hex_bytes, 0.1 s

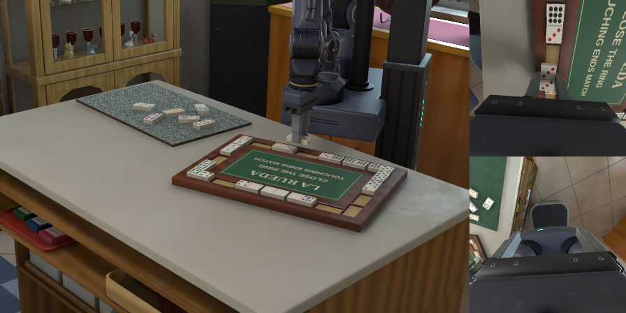R 65 397 2301, 0 100 0, 35 0 94, 110. L 173 652 1730, -1 100 1, -53 0 -85, 27. Base. Camera 713, 1 38 92, 100 -3 0

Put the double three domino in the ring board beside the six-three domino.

8007FC80080080080000085481781C8038077D6DDB800800800
